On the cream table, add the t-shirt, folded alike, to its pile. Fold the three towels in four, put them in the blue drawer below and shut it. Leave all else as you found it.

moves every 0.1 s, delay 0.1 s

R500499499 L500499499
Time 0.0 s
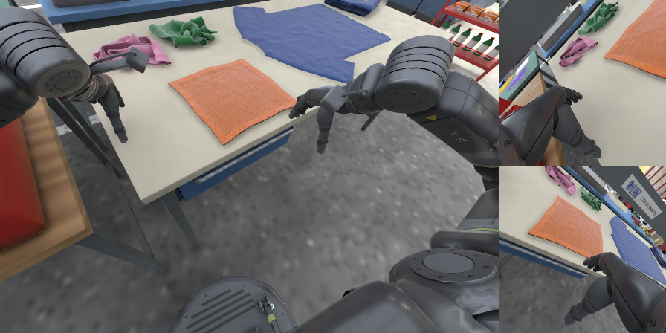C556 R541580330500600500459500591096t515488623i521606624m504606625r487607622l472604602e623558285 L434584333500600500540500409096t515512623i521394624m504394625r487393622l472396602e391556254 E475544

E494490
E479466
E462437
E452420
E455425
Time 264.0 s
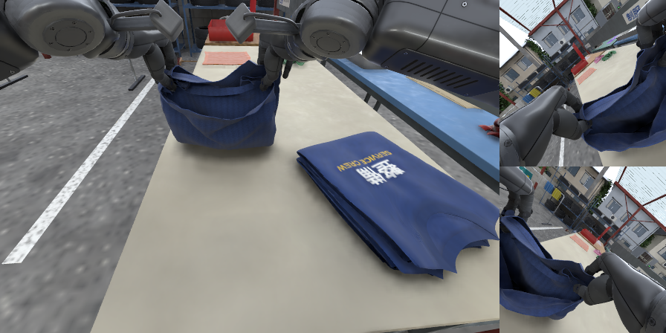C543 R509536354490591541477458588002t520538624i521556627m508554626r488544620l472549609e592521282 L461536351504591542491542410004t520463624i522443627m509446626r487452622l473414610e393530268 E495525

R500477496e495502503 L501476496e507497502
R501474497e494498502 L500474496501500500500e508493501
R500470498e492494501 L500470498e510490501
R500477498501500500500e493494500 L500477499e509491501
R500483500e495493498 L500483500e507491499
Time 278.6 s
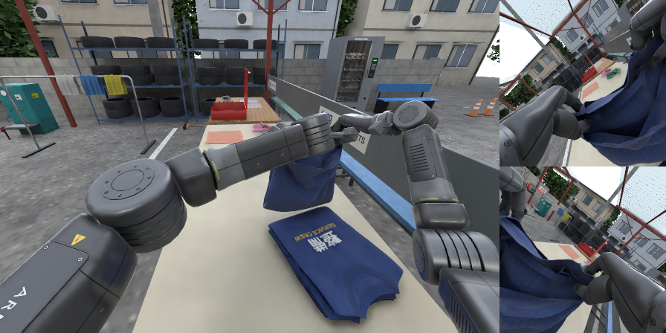C529 R572561402475587543456450575002t521538624i521556627m508553626r489544619l472549609e588577303 L527561384493587550511550414004t519463624i522443627m509446626r487452622l473414610e463543299 E495525

R502510492 L502509492
R503512490500502500500 L503512490
R503513489500502500500 L503513489
R503512488500502500500 L502513488
R503512488500502500500 L503512488
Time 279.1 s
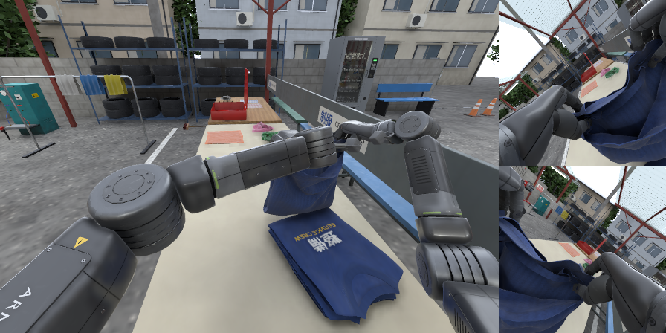C529 R573567398476587544458450576002t521538624i521556627m508553626r489544619l472549609e591585298 L529567380493586550511550414004t519463624i522443627m509446626r487452622l473414610e462546300 E495525

R503512487500502500500 L503512487
R503511487500502500500 L504512487
R504511486500502500500 L504512487e502503500
R504511486500502500500 L504511486
R504511486 L504510486
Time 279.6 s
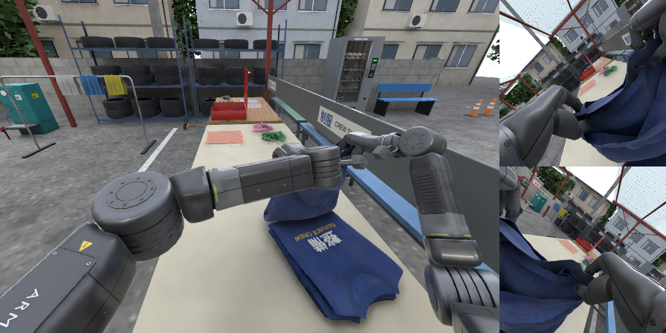C529 R576574392478587545461450578002t521538624i521556627m508554626r489544619l472549609e595593292 L531574374493586550511550414004t519463624i522443627m509446626r487452622l473414610e461548300 E495525

R504510487500502500500 L504511486
R504511487500502500500 L504511486
R504511486500502500500 L504511486
R504510486 L504511486
R503510487500502500500 L505511486499500500500
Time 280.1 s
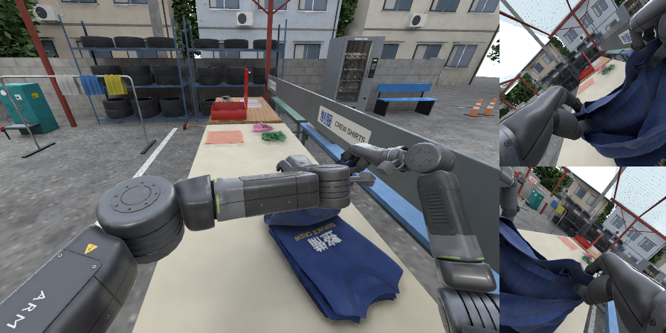C529 R579580385479587545464450579002t521538624i521556627m508554626r489544619l472549609e598600286 L533580367493586550511550414003t519463624i522443627m509446626r487452622l473414610e462551301 E495525

R504511487 L504511487
R504511486499502499500 L504511487499500499500
R504510486 L503510487
R504510487499502500500 L504510487499501500500
R504510487499502500500 L504511486e504503499
